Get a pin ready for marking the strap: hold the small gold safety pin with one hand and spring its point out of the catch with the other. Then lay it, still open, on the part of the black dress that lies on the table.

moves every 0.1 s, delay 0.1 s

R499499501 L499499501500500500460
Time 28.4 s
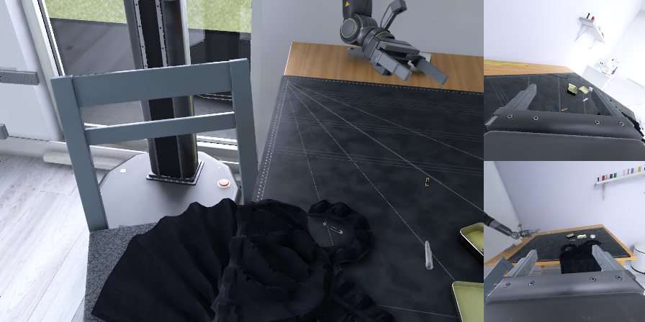C539 R427584386600507499498510400110e371577460 L594611453546507412418467454110e561552549

L500499500500499500460
L500499499500497500460
L500500496499494499500
L501500494499490499500
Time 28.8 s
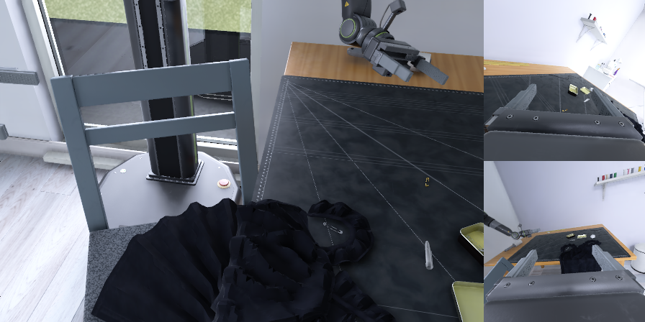C539 R427584386600507499498510400110e371577460 L595611453549507413419467451109e561552549

L502501491501486499460
L502502489502484499460
L501502488503483501468
L501503488505483502500
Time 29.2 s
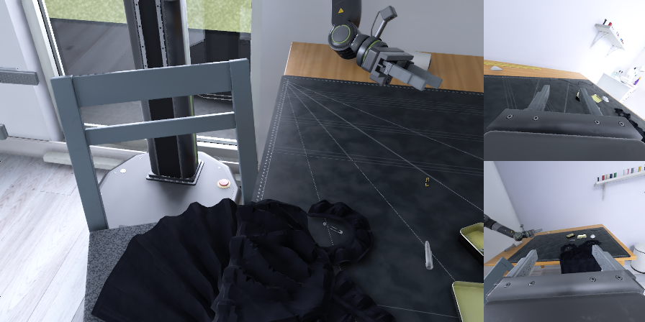C539 R427584386600507499498510400110e371577460 L596612448567508426431469434051e558560545

L501504489506484503500
L501504489507485505500
L501504489509486506500
L500505488510487508500
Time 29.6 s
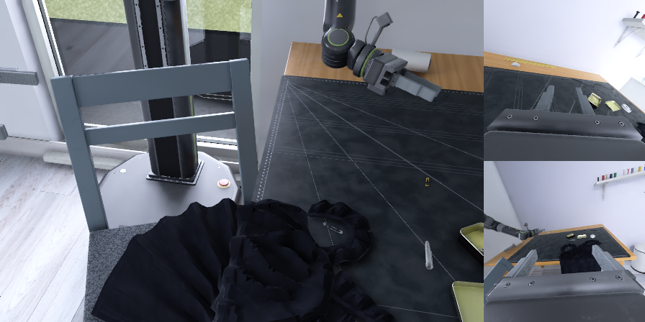C539 R427584386600507499498510400110e371577460 L596614442582519445451473417041e557567537

L499505489510489509500
L498505489511491510500
L498505490511492512500
L498505490511494513500
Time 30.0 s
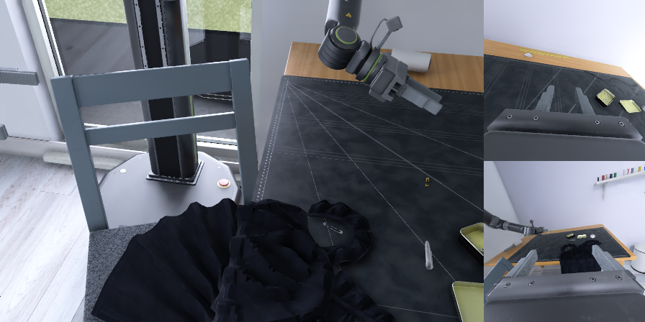C539 R427584386600507499498510400110e371577460 L596617437585538464468482407041e560569526

L497505489511496513500
L496505489511497514500
L496505490510499515500
L496505490509501515500
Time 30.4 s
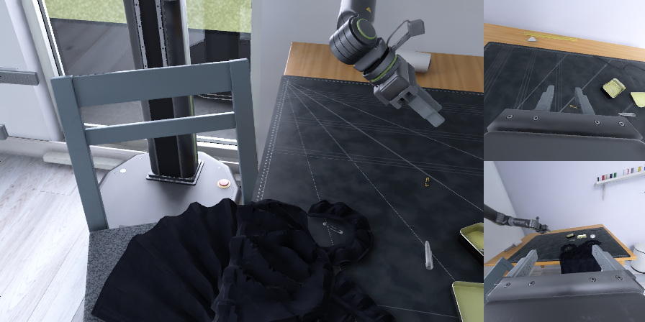C539 R427584386600507499498510400110e371577460 L595620431576560477477492403041e564565515

L496504490509502515500
L496504490509503516500
R499499502 L495504490508504516500
L494503490506505516500
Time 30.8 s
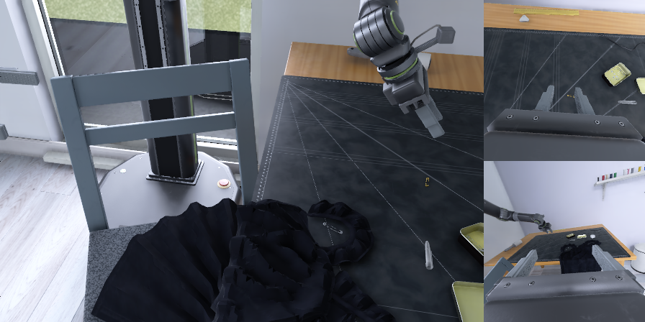C539 R427584386600507499498510400110e371577460 L594622426559579484474499403041e568559507

L495502491505506514500
L495502493504506512500
L496501495503504510500
L497500497502503506500
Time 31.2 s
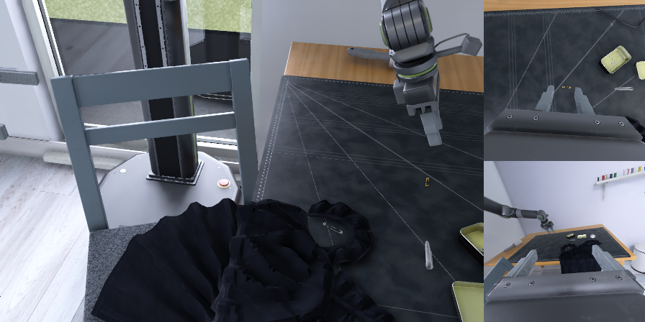C539 R427584386600507499498510400110e371578460 L592624422540590486466500406041e570554501

L498499499501502503500
hold
hold
hold
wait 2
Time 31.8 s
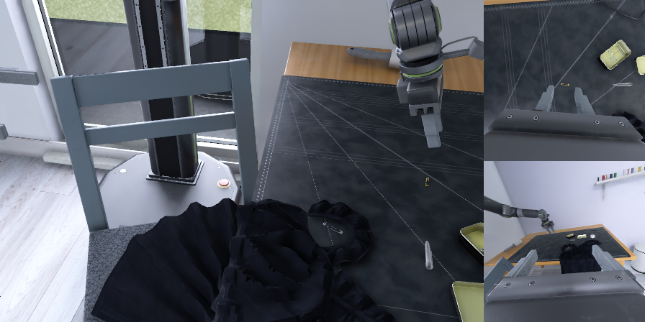C539 R427584386600507499498510400110e371578460 L592624421536592486464500407041e571553500

L499498502
L499498503
hold
hold
L499500500
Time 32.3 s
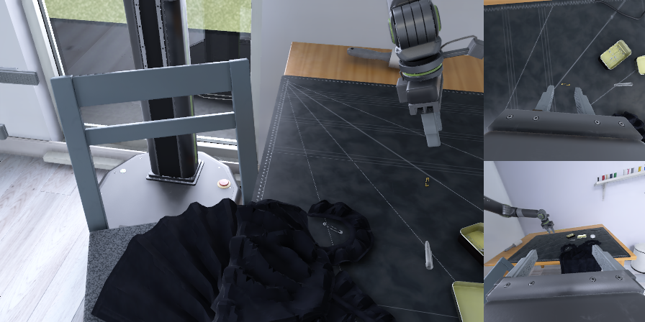C539 R427584386600507499498510400110e371578460 L592624422536592486464500407041e571553500

L501507499
L503516499
L505527497500501500500
L506535495499502500500
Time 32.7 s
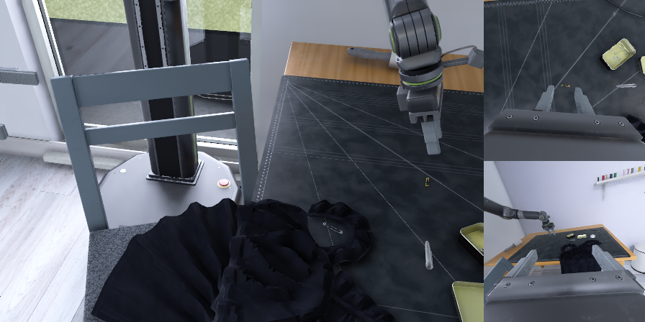C539 R427584386600507499498510400110e371578460 L593629421536592486464500407041e569557499

L505531496
L503521498
L501509500
hold
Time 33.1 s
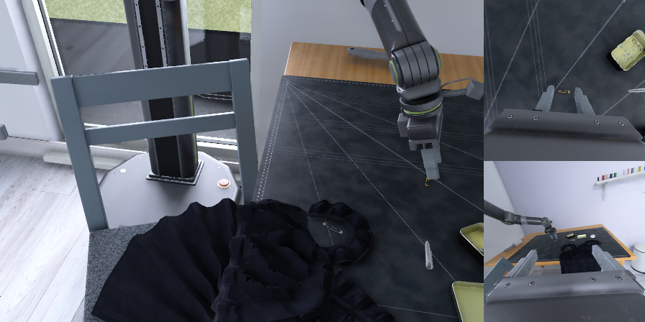C539 R427584386600507499498510400110e371578460 L595642419535592485463500407041e562567496

hold
L499499501
hold
L500502500
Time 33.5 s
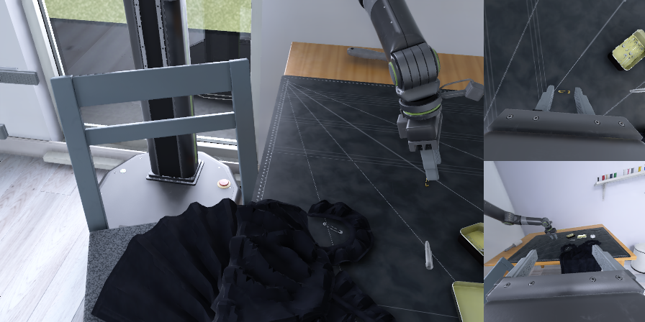C539 R427584386600507499498510400110e371578460 L595642419535592485463499407041e562568496

L500505500
L500509500500499500500
L500511501
L500511501
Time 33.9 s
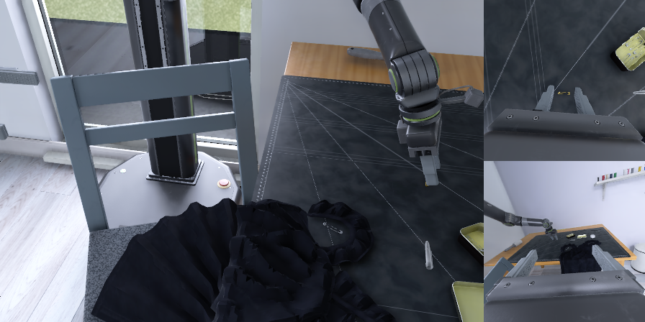C539 R427584386600507499498510400110e371578460 L595645419535592486463500407041e560570495

L500508501
L500504500500499499500
L500501501
L500501501500500500500
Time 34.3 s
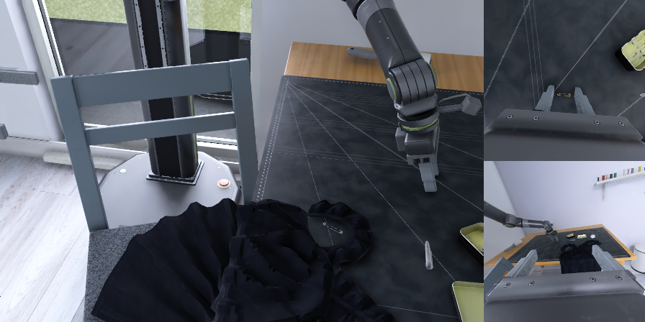C539 R427583386600507499498510400110e371578460 L596649419536592486464500407041e558572493

hold
hold
L500500501
L499500501500500500478
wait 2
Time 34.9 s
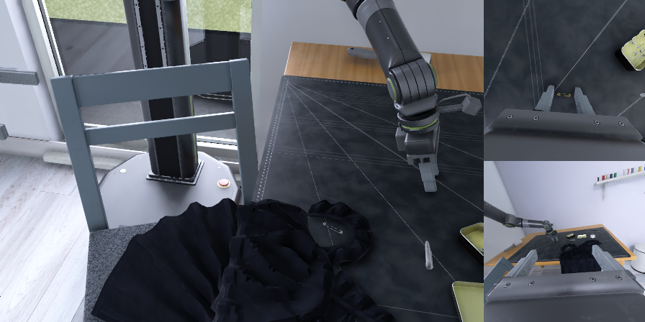C539 R427584386600507499498510400110e371577460 L596649419536592486464500407041e558572493

hold
hold
hold
L500499502
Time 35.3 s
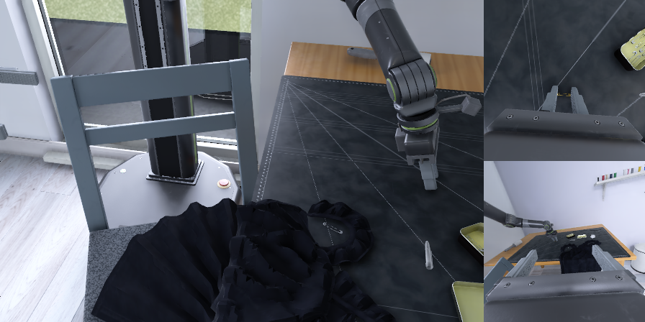C539 R427584386600507499498510400110e371577460 L595649418536592486464500407026e558572493

L500496502
L499491502500500500492
L495481500
L491475499
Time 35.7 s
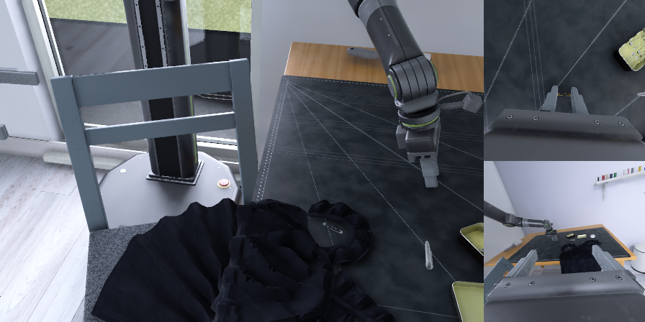C539 R427584386600507499498510400110e371578460 L595646418536592486464500407026e559571494

L491476499
L493483500
L496491500
hold
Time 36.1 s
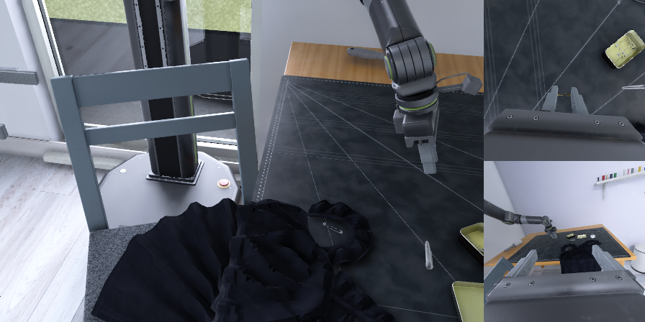C539 R427584386600507499498510400110e371578460 L592638418536592486464500407026e563567496

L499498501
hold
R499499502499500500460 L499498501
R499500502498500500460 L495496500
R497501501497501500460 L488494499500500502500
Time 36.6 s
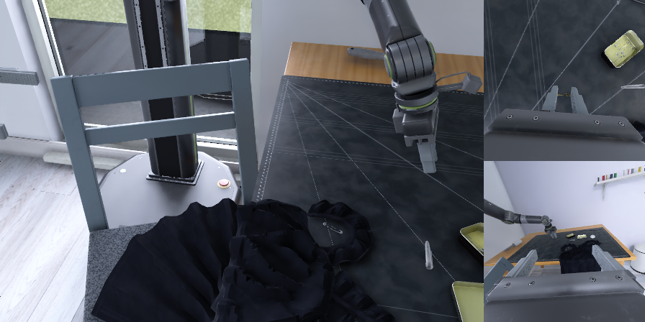C539 R427584386600507499498509400110e371578460 L592637418536592486464500407026e563566496

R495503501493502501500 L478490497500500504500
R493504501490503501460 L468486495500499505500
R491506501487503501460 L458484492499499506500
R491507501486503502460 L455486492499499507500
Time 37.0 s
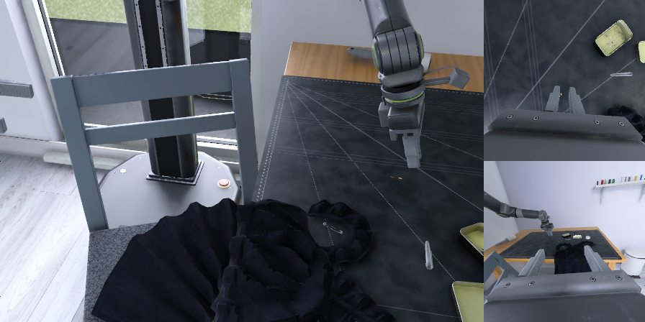C539 R425585386600508495495497400071e370579462 L581633415530594486465498406018e563566495

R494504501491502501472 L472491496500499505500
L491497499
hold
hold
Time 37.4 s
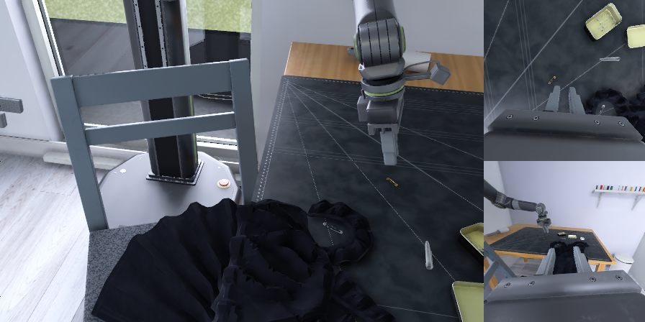C539 R423587385599508492493486401036e369581464 L571630413525596486466495406018e562567494

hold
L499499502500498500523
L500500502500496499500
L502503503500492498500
